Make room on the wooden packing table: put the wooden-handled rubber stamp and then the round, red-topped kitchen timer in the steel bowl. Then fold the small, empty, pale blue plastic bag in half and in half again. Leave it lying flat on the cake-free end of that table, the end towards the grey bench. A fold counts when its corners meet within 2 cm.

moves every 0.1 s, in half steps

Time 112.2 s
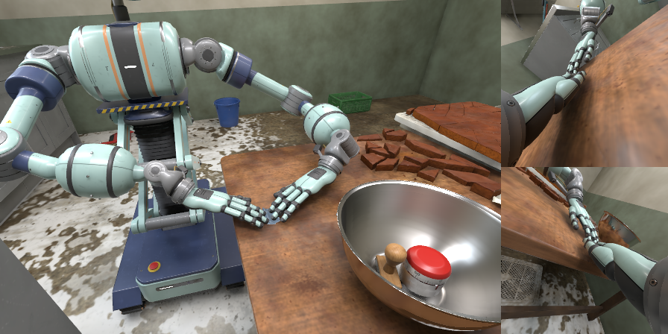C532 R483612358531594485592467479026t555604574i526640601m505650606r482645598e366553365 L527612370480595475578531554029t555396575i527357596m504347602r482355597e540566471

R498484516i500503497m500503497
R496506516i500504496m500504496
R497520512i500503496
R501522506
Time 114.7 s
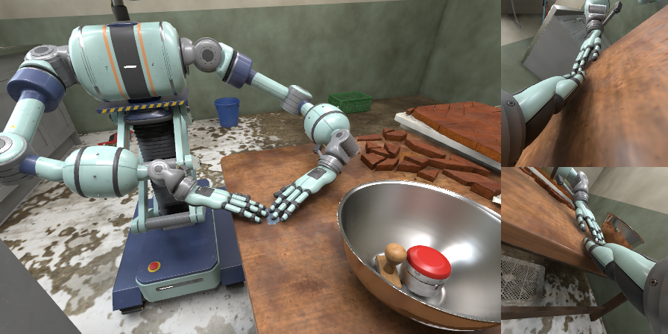C532 R482615364532594485592465479033t555604574i527646594m504656598r482645597e365558367 L527612370480595475578531554030t555396575i527357597m505346602r482355597e540566471

Rm501496505
Rm501495505
Ri500497504m501494506
Ri500496505m501494507
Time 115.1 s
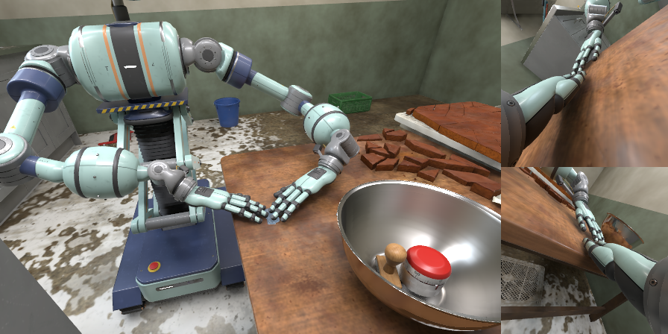C532 R482615364532593485591465479032t555604574i527646594m504656598r482645597e365558367 L527612370480595475578531554030t555396575i527357597m505346602r482355597e540566471

R498506502m501494508 Lm500502501
R498494502i500495505m501493508
R498482502i500495505m501493508 Li501503503
R498472502m500494507 Lm500502502
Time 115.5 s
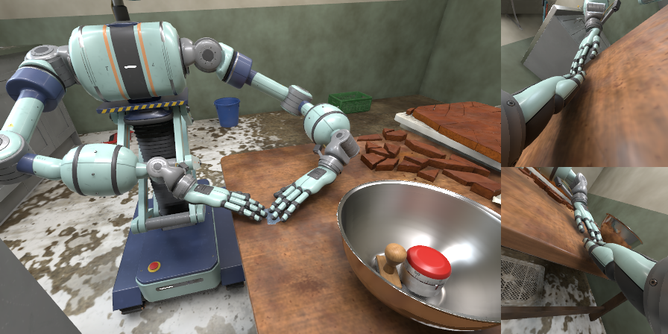C532 R482612363531594485592466479027t555604574i527641599m505650605r483645598e365557366 L527612370480595475578531554030t555396575i527356596m504347601r482355597e540566471

R498464500i500501500
R496460489i500502498m500502498
R494458474500498500500i500502498m500504495
R490452455500496500500
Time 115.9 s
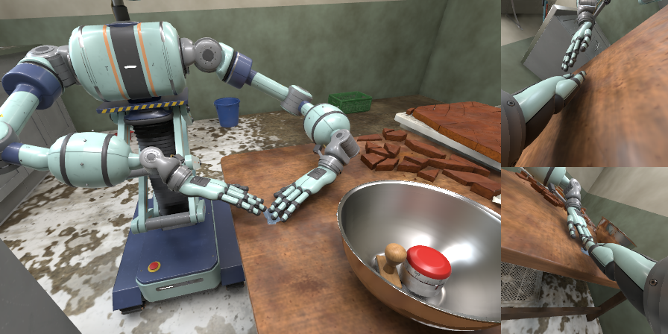C532 R481604359531594486592467480028t555604574i527641600m505652604r483645598e364549363 L527612370480595475578531554030t555396575i527357596m504347601r482355597e540566471

R486446444500496500500i500499500 Li500503504
R487452450500496500500i500499500
R492464463i500503496
R496482481
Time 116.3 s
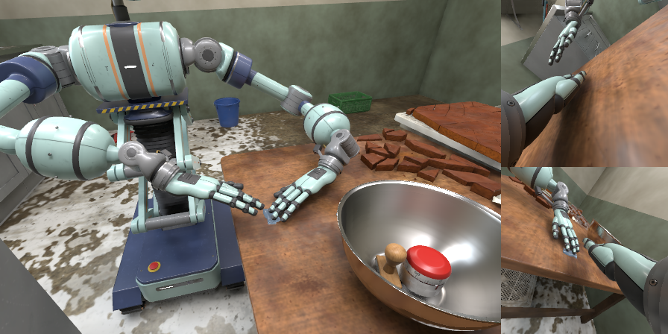C532 R479595349531594486593467482027t555604574i526639603m505653602r483645598e362536360 L527612370480595475578531554030t555396575i527356597m504347602r482355597e540566471

hold
hold
Lm500501503
hold
hold
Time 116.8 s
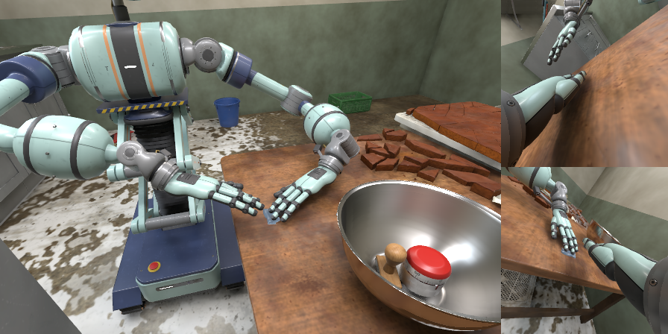C532 R479595349531594486593467482028t555604574i526640601m505653602r483645598e362534360 L527612370480595475578531554030t555396575i527356597m504346602r482355597e540566471

hold
R499502504 Lm500501501
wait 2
Lm500502502
Li500504503
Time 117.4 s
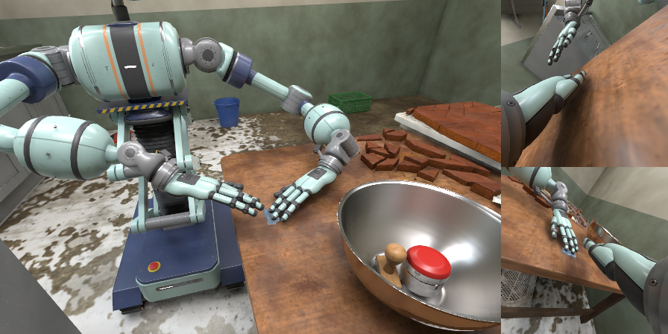C532 R479595349531594486593467482028t555604574i526640601m505653602r483645598e362535360 L527612370480595475578531554030t555396575i527356597m504346602r482355597e540566471

L497500503
L497494503
L499490504i500503503
L499486504
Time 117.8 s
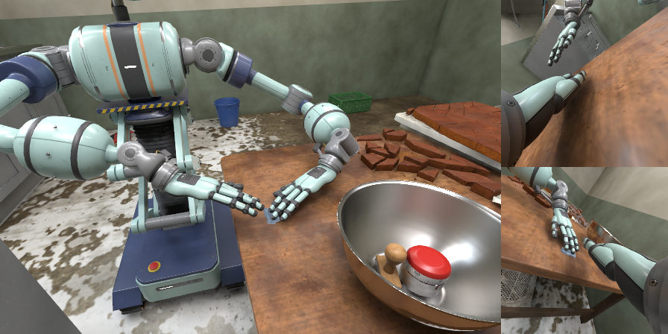C532 R479595349531594486593467482028t555604574i526640601m505653602r483645598e362535360 L527611370480595476579530554028t555396575i527359599m505348603r482355597e540565472

L497482503i500500501m500499499
L497480503i500498498
L497476503i500497498
L499472504i500498498
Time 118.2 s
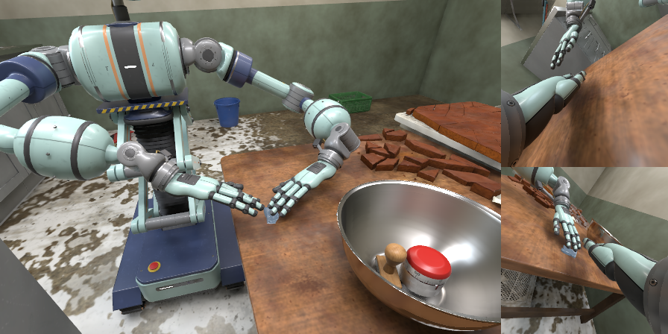C532 R479595349531594486593467482028t555604574i526640601m505653602r483645598e362535360 L527608370481595476579530554029t555396575i527358598m505347603r482355597e541563472

L505474505i500499499m500500499
L515478507
L532486511
L549494517e502496484
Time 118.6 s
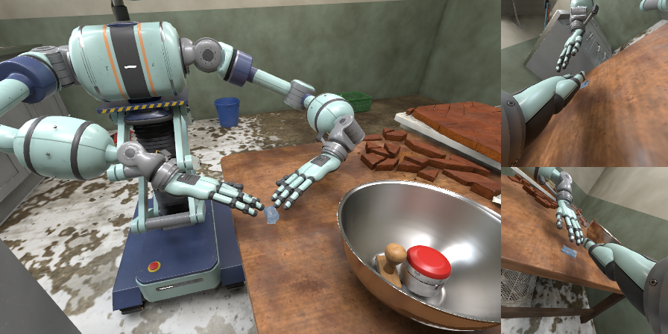C532 R479595349531594486593467482028t555604574i526640601m505653602r483645598e362535360 L530603371481595476579530554029t555396575i527357597m505347602r482355597e542561473

L557500519e502496482
L549500517
L530500513
L513498507
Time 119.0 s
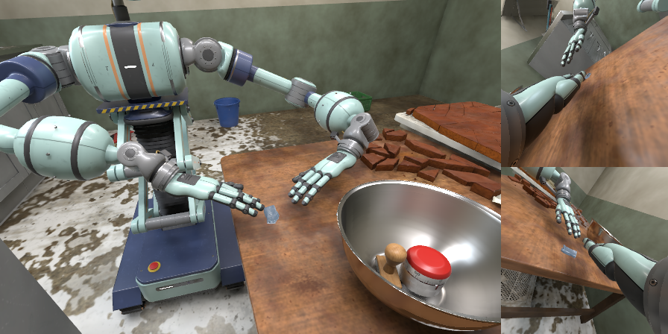C532 R479595349531594486593467482028t555604574i526641601m505653602r483645598e362535360 L540604373481595476579530554029t555396575i527357597m505347602r482355597e543559472

hold
hold
hold
R486486507500500502500 L501482513500496500500
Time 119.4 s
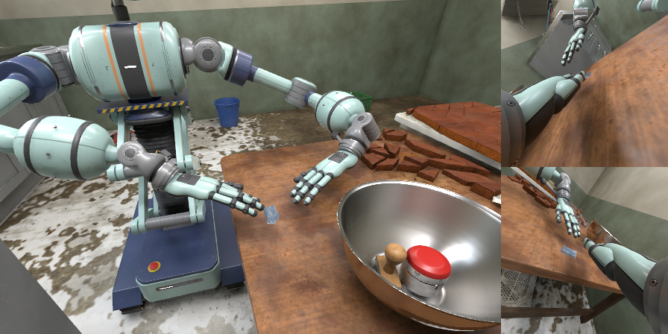C532 R479595349531594486593467482028t555604574i526641601m505653602r483645598e362535360 L540603373481595476579530554029t555396575i527357597m505347602r482355597e543559472

R473474512 L505464524500492498500
R462464514499500504500i500499500 L508442537501488496500
R458462515499498504500i500503496 L508430545501486494500e513450544
R462464512499498504500 L507426543501486494500e503472540
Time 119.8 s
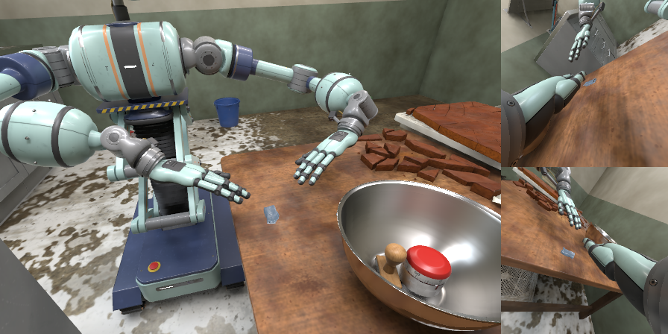C532 R471587351529595486593469482028t555604574i526639602m505653602r483645598e356529359 L543591380486596475575526561029t555396575i527357597m505347602r482355597e546549481

R469472511499500504500 L505430540501486496500e497492532
R482482508 L507440532501488496500
L505452524501490496500
Ri500499500 L501472515
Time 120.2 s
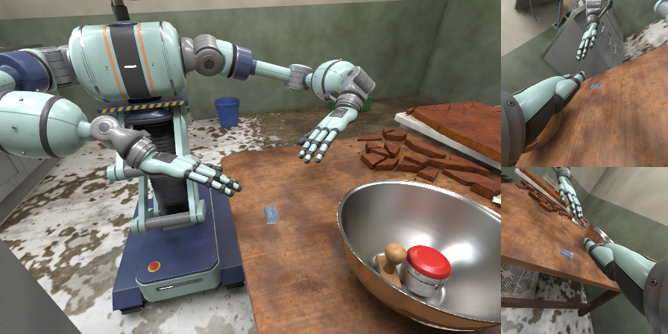C532 R468584352528595486594470482028t555604574i526641601m505653602r483645598e352524359 L545580386492596475570523568029t555396575i527357597m505347602r482355597e544550489

Ri501503496
hold
hold
hold
Ri500499500
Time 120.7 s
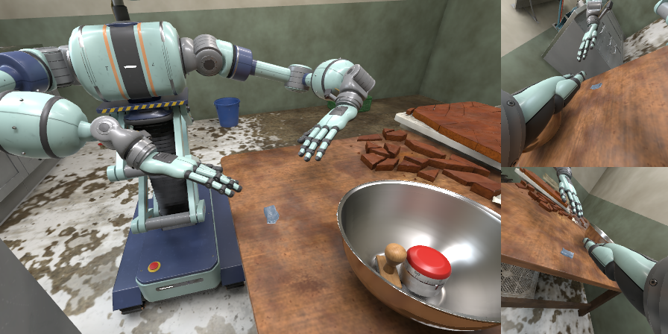C532 R468584352528595486594470482028t555604574i527641600m505653602r483645598e352524359 L545579386492597475570523568029t555396575i527357597m505347602r482355597e544551489

R500498502i500503496 L496498501
hold
hold
hold
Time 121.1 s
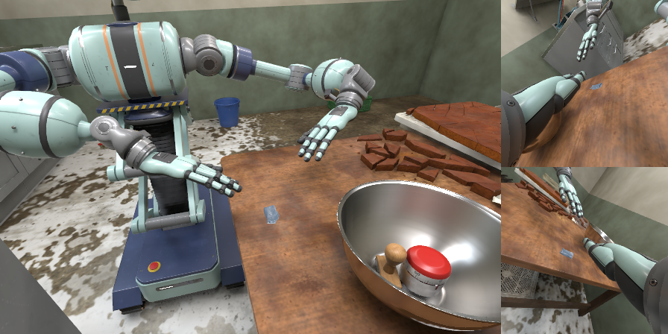C532 R468584351528595486594470482028t555604574i526641600m505653602r483645598e352524359 L544579385492597475570523568029t555396575i527357597m505347602r482355597e544550489

hold
Ri500499500
Ri500503496
hold
hold
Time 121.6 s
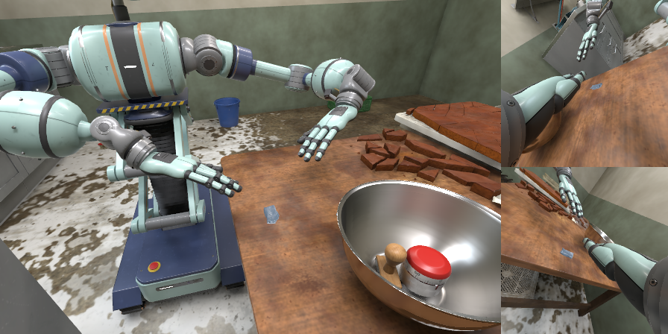C532 R468584351528595486594470482028t555604574i526641600m505653602r483645598e352524359 L544579386492597475570523568029t555396575i527357597m505347602r482355597e544550489

hold
Ri500499500
Ri501502497
Ri501503496
hold
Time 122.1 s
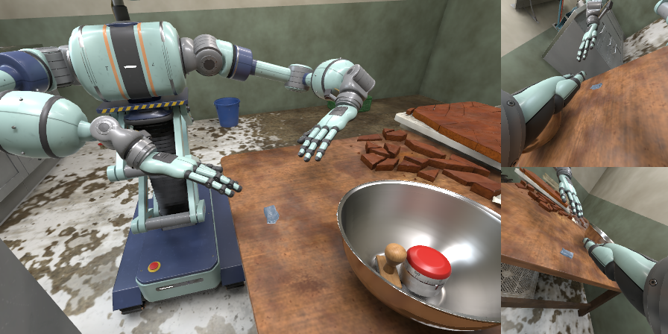C532 R468584351528595486594470482028t555604574i526640602m505653602r483645598e352524359 L544579386492597475570523568029t555396575i527357597m505347602r482355597e544550489

hold
hold
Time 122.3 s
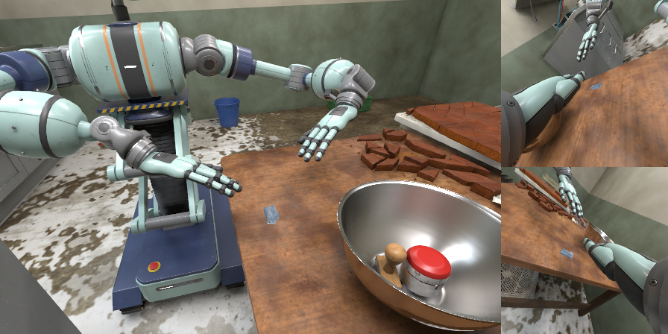C532 R468584351528595486594470482028t555604574i527640601m505653602r483645598e352524359 L544579386492597475570523568029t555396575i527357597m505347602r482355597e544550489

hold
hold
hold
hold
hold
hold
Ri500499500
Ri500503496
hold
hold
hold
hold
Ri500499500
Ri500503496
hold
hold
hold
hold
Ri500499500
Ri501503496
hold
hold
hold
hold
Ri500499500
Ri500503496
Ri500503496
hold
hold
hold
hold
hold
hold
hold
hold
hold
hold
hold
hold
hold
hold
hold
hold
hold
hold
hold
Ri500499500
Ri500503496
hold
hold
hold
Ri501503496
Ri500499500
Ri501503496
hold
hold
hold
Ri500499500
Ri500503496
hold
hold
hold
Ri500499500
Ri500503496
hold
hold
hold
hold
Ri500499500
Ri501503497
hold
hold
Ri500500499
Ri500500499
hold
Ri500503496
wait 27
Ri500499500
Ri500503496
hold
hold
hold
hold
Ri500499500
Ri501503496
hold
hold
hold
Ri500499500
Ri500503496
hold
hold
hold
hold
Ri500499500
Ri500503496
hold
hold
hold
Ri500499500
Ri501503497
hold
hold
Ri500500499
Ri500500499
hold
Ri500503496
done
